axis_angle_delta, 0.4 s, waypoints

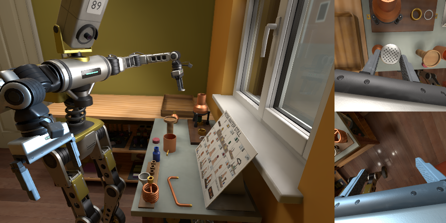R 323 -400 263, 20 0 -98, 0 -100 0, 110. L 367 529 280, 22 1 -97, 6 -100 1, 45. Base. Camera 695 -657 579, -31 88 -36, 94 34 2

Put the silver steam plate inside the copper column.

right position: 0.0 0.0 0.0
left position: 9.8 3.1 0.4; rotation: 0.05 0.01 1.00 9.9; gripper: 4.0
base: 0.0 0.0 0.0
